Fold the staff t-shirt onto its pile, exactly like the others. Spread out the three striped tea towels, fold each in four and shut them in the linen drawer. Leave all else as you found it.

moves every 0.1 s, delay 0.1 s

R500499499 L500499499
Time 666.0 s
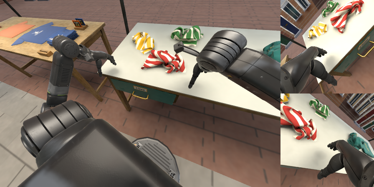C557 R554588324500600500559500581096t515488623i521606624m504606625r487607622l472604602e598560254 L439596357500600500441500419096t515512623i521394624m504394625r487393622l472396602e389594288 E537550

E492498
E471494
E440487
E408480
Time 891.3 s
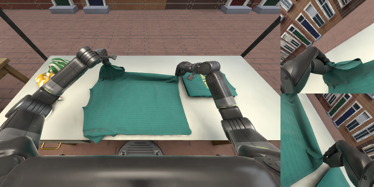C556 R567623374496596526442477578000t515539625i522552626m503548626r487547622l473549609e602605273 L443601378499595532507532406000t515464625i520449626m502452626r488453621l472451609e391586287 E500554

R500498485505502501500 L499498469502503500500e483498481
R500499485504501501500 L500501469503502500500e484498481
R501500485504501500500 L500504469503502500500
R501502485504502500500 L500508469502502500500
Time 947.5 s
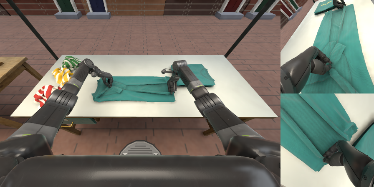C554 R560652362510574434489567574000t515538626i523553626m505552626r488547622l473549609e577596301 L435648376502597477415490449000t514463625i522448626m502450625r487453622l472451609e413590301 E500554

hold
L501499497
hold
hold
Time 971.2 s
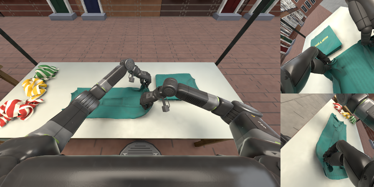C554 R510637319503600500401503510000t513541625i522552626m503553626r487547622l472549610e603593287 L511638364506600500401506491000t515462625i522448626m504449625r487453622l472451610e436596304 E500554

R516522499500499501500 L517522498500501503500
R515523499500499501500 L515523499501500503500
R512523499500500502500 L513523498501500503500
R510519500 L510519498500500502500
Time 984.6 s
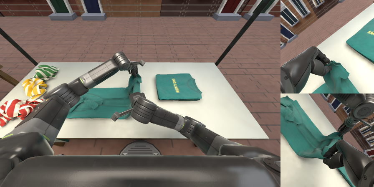C554 R491618313505599510467492594001t514536625i521551626m503553624r488547621l472549609e561618282 L489618377516599503483505402000t515466625i521450625m502452626r488453622l472451609e416585305 E500554

R479480498502493501500 L480480499504502496500
R479481498502493501500 L480481499503501496500
R479481498501493501500e481488515 L480480499503501497500
R479481498501495501500e485482521 L479481499503501497500
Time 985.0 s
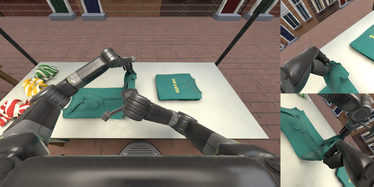C554 R481609312503599512458490590001t514536625i521551626m503553624r488547621l472549609e550614289 L480609377522597508482512402000t516466624i521450625m502452626r488453622l472451609e405583301 E500554

R479481498502496501500e487478523 L479481499503501496500
R478481498502496502500e487476522 L478482499502501496500
R478482498502496502500e487477520 L478482499502500497500
R478482498502496502500e486476518 L478482499502500497500
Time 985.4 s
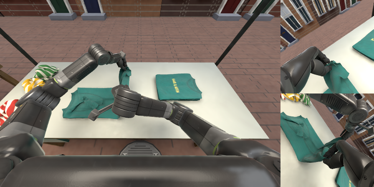C554 R472601312501599515453487587001t514536625i521551626m503553624r488547621l472549609e545604298 L471602377527596511482516403000t516466624i521450625m502452626r488453622l472451609e397580297 E500554

R478483498502496502500e486476517 L478482499502501497500
R478483498502496502500e486475515 L477484499502501497500
R477483498502496502500e486474514 L477484499502500497500
R476484498502496502500e486473513 L477484499502500497500
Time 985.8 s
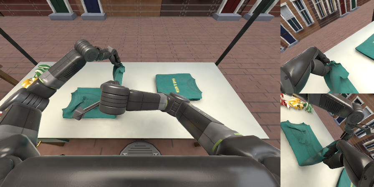C554 R462595312498598518448483584001t514536625i521551626m503553624r488547621l472549609e539593304 L461595377531594514482520404000t516466624i521450625m502452626r488453622l472451609e390578292 E500554

R476485498502496502500e486473512 L476484499502501497500
R476484498502496501500e486472511 L475485499502501496500
R477485498502496501500e486472509 L476485499502501496500
R481488499501497502500e489478506 L481488499
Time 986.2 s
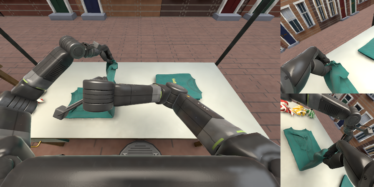C554 R453589312496598520444481581001t514536625i521551626m503553624r488547621l472549609e535585308 L452590377536592516482523404000t516466624i521450625m502452626r488453622l472451609e385576288 E500554

R487491499501498502500e492484504 L486491499501500499500
R494494499 L494494499501500499500
L499497499
R501499499
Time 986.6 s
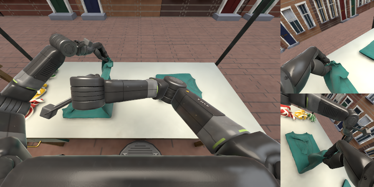C554 R447587312493597521443479579001t514536625i521551626m503553624r488547621l472549609e532578310 L447587377538591517482525405000t516466624i521450625m502452626r488453622l472451609e382574285 E500554

hold
hold
L501499499
hold
R502498499 L503499499
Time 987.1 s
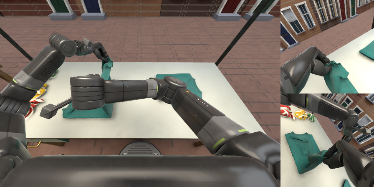C554 R447587312493597521443479579001t514536625i521551626m503553624r488547621l472549609e531578310 L447587377538591517482525405000t516466624i521450625m502452626r488453622l472451609e382574285 E500554

hold
hold
hold
hold
hold
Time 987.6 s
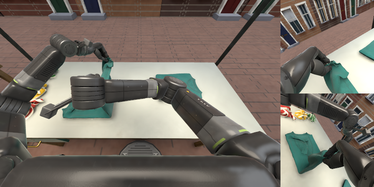C554 R448586312493597521443479579001t514536625i521551626m503553624r488547621l472549609e532578310 L447587377538591517482525405000t516466624i521450625m502452626r488453622l472451609e382574285 E500554

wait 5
R502499498 L502499499
hold
R503499499 L503499499 B500501500
R504499500 L503498499 B500502500
R504499499 L504498500 B499503500
R504499499 L504498500 B499504500
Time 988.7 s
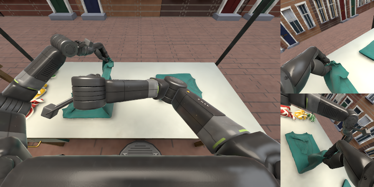C554 R448587312493597521443479579001t514536625i521551626m503553624r488547621l472549609e532578310 L448587378538591517482525405000t516466624i521450625m502452626r488453622l472451609e382574285 E500554

R505498499 L505499499 B499504500
R506498499 L506499499 B499505500
R507499500 L508499500 B499506500
R507500500 L508498500 B499506500
